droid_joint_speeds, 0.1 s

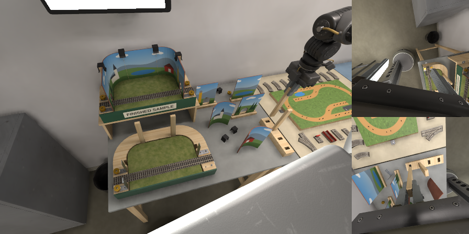R joints 105 73 -120 65 -77 11 2, 424 -695 253, 0 0 -100, -99 16 0, 11. L joints 164 59 -134 135 -84 39 -150, 330 400 498, 0 -1 -100, 82 -57 0, 110. Torso joints 928. Base. Head -23 52. Camera 119 -29 767, 57 -24 -79, -39 -92 0

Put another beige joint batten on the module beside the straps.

[0.01, 0.01, 0.01, 0.02, -0.01, -0.01, 0.01, 1.00, 0.01, 0.01, 0.00, 0.01, -0.01, 0.00, 0.00, 0.00, 0.000, 0.000, 0.000, 0.00, 0.00, 0.00]
